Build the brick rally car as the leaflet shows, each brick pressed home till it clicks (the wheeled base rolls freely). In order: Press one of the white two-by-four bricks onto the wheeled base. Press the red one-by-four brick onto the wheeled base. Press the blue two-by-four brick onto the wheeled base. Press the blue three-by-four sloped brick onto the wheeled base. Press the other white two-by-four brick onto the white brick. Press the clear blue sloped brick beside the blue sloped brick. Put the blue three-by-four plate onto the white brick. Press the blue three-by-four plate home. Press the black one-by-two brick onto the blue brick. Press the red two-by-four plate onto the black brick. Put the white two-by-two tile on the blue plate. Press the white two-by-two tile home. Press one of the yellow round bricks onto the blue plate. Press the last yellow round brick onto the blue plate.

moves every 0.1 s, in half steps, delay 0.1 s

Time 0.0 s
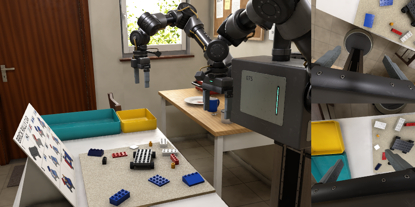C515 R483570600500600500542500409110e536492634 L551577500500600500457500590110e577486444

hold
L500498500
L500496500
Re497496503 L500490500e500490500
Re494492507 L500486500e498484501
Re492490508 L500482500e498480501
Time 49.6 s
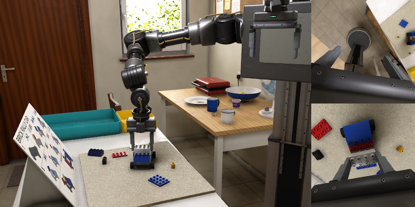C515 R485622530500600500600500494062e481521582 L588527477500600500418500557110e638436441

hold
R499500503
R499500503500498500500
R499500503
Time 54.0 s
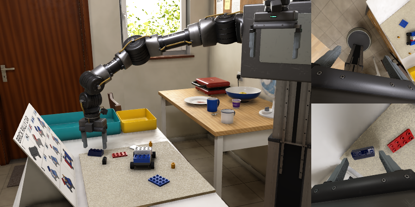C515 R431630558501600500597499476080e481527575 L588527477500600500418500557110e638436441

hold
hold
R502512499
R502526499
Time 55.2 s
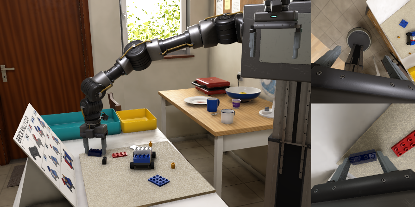C515 R431636557500600500597500475063e481532571 L588527477500600500418500557110e638436441

R502500499500500500490
R502496499500498500490
R504480498500494500490
R507462497500486500500
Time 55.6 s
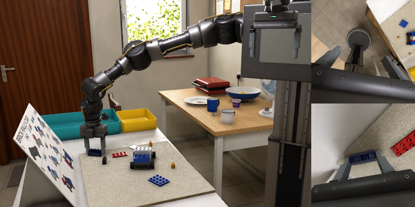C515 R431636557500600500597500476062e481532571 L588527477500600500418500557110e638436441

R521452493500464500500
R536454487500440500500
R543458484500424500500
R545464483500418500500
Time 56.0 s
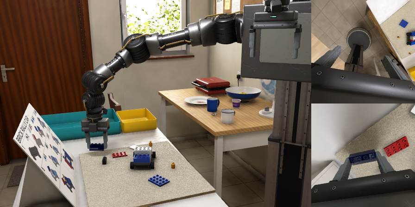C515 R435628556500600500600500499062e481524579 L588527477500600500418500557110e638436441

R547468483499418498500
R547470483499418498500e503468529
R547472483499418498500
R547474483500418500500
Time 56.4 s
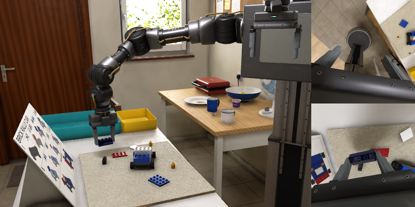C515 R444622553500600500585500553062e481517587 L588527477500600500418500557110e638436441

R548478485500418500500
R548480485500416500500
R545480483499416498500
R547480483500418500500
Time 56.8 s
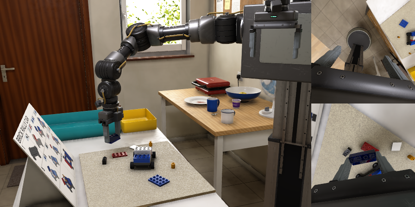C515 R453617550500600500543500590062e482513591 L588527477500600500418500557110e638436441

R546482481500418500500
R547484483500418500500
R545486483502418499500e501492502
R545488483500418500500e497488499
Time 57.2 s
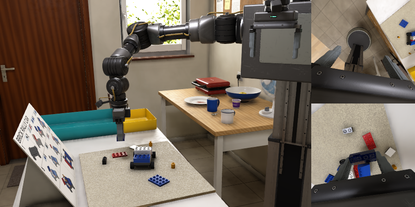C515 R462613546500600500487500599062e483512594 L588527477500600500418500557110e638436441

R546490481499418498500
R547494483499418498500
R547496483500416500500
R547500483500416500500
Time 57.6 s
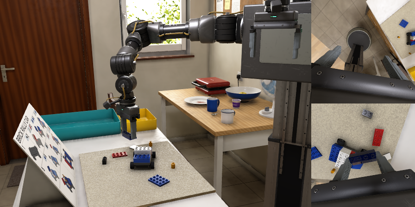C515 R471611543500600500436500577062e483510594 L588527477500600500418500557110e638436441

R547506483500418500500
R546510485500420500500
R540516486499432498500
R530518488499446498500
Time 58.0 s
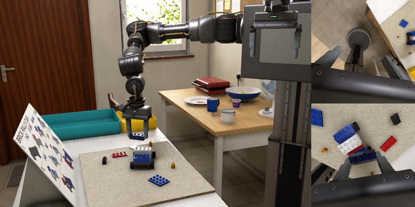C515 R481612540500600500405500530062e482511592 L588527477500600500418500557110e638436441

R517518495500470500500
R506514500500488500500
R502508499500498500500
hold
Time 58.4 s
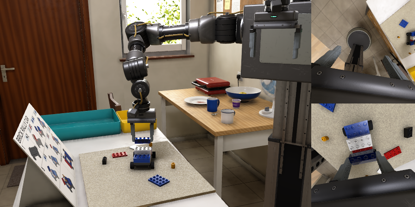C515 R485616539500600500400500505062e482512589 L588527477500600500418500557110e638436441

hold
hold
R500508500
R499518498
R500526496
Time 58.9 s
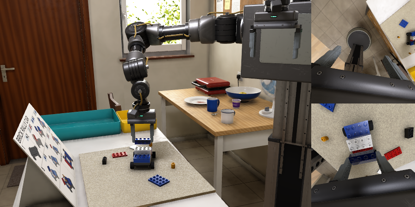C515 R485617538500600500400500505062e482513589 L588527477500600500418500557110e638436441

R500528494
R501522497
R501514497
R502508499
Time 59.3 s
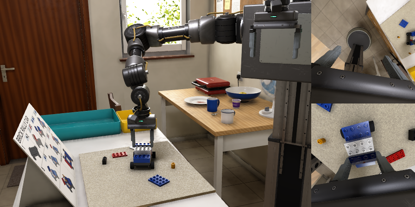C515 R485622538500600500400500505062e481515586 L588527477500600500418500557110e638436441

R503504501
R504502500e498492494
R504502500e498492494
R502508499e499502492
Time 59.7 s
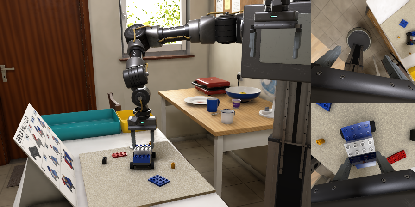C515 R485623538500600500400500505062e481515585 L588527477500600500418500557110e638436441

R501514502
R499522503
R500526504
R499524503
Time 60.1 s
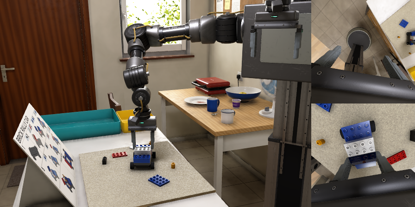C515 R485623537499600500400499505062e481515585 L588527477500600500418500557110e638436441

R500522504
hold
hold
hold
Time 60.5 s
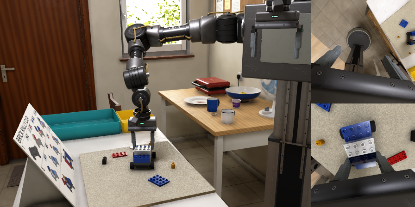C515 R485624537500600500400500505062e481515585 L589527477500600500418500557110e638436441

R500512504
R500502504502500499513
hold
hold
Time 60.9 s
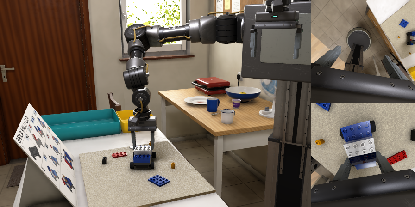C515 R485624538500600500400500505062e481515585 L588527477500600500418500557110e638436441

R503502501
R502494499
R502478499
R502462495500502500500
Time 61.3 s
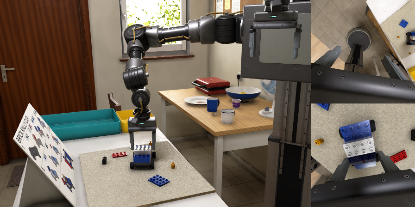C515 R485624538500600500400500505075e481515585 L588527477500600500418500557110e638436441

R511452465500518500500
R524450427500538500500
R536462394500554500500
R542480381500560500505e483494381
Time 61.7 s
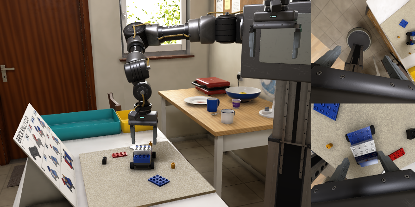C515 R487615532500600500401500517075e480513582 L588527477500600500418500557110e638436441

R543508378500562500500
R541530384500560500500
R537558400500554500500
R528572421500542500500
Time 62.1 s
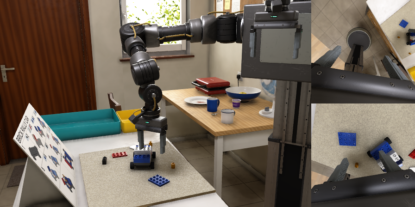C515 R495615508500600500417500555080e478514557 L588527477500600500418500557110e638436441

R520570449500528500500
R511554469498516501500
R505530487498508501500
hold
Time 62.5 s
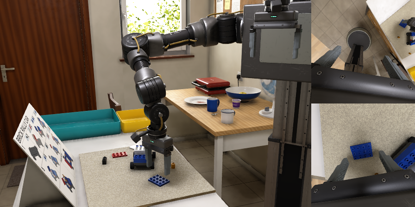C515 R500628496500600501431500572080e481524542 L588527477500600500418500557110e638436441

hold
hold
hold
R498514501
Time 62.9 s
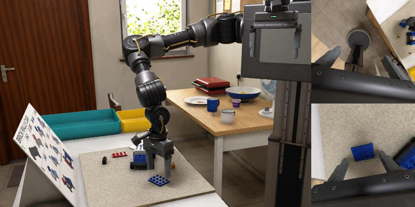C515 R500630496500600500432500573080e482525542 L588527477500600500418500557110e638436441

R500530500
R501538502
R500532500
R501522502
